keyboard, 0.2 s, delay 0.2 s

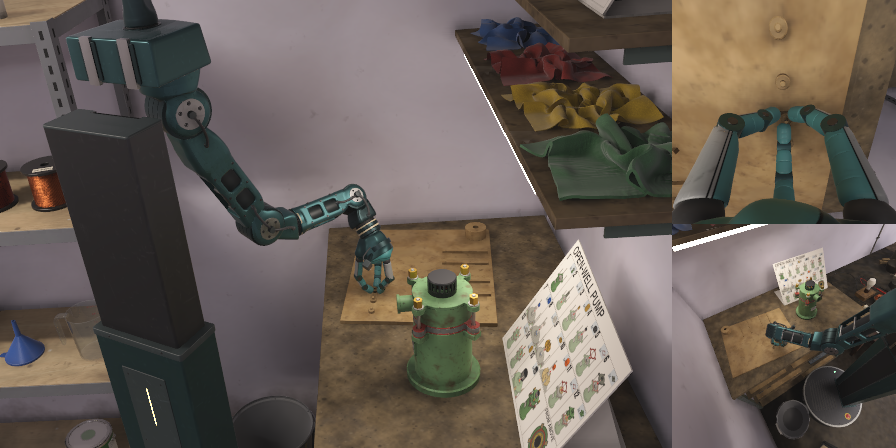R 20 1014 1533, -2 100 0, -73 -1 68, 12, tips 0 -14 152, 13 7 153, -12 7 153. Base. Camera 1041, -4 47 88, 100 8 0

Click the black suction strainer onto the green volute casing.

> d20 w5 q1 x12 index -1 0 -1
